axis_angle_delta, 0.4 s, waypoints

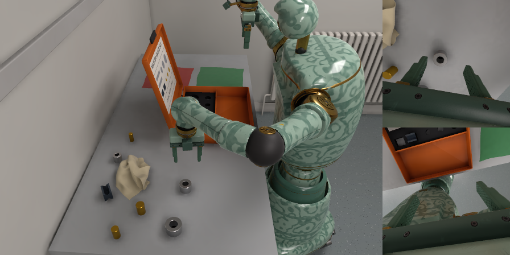R 294 -188 367, 0 0 -100, 0 -100 0, 110. L 501 275 130, 1 -2 -100, -99 -13 -1, 70. Base. Camera 413 1018 861, 8 -78 -62, -100 -8 -2

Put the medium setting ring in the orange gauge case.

right position: 0.0 0.0 0.0
left position: 0.7 3.6 -3.0; rotation: 0.23 0.10 -0.97 8.1
